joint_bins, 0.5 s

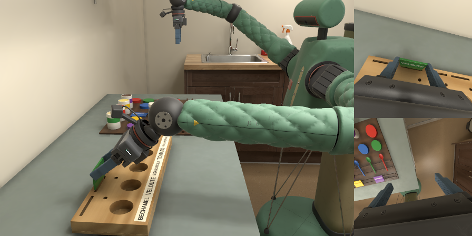R joints 133 46 -109 102 -60 97 -127, 703 -231 294, 0 0 -100, 0 -100 0, 110. L joints 123 84 -121 92 85 -41 10, 825 753 84, 78 -1 -62, -1 -100 -1, 69. Torso joints 476. Base. Camera 596 1368 429, 7 -94 -34, -100 -7 -1

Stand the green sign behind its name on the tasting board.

128 128 128 128 128 128 128 255 128 128 128 129 127 127 129 137 128 128 128 128
